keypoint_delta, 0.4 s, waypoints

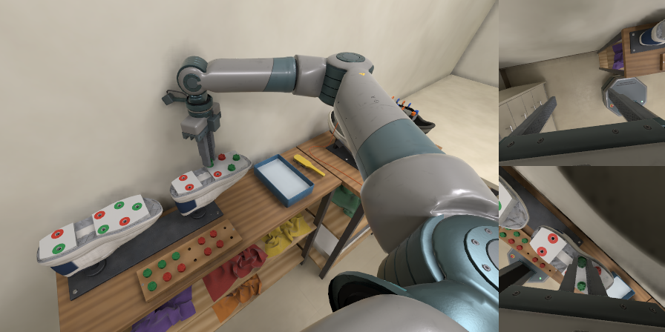R -124 462 513, 0 100 0, 35 0 93, 20. L -649 354 -65, 0 100 0, 83 0 55, 128. Base. Head -33 44. Camera 650, 0 69 72, 100 0 0

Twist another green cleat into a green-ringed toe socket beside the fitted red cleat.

R500508500506500519494500481 L500500500500500501500500501 B500500500
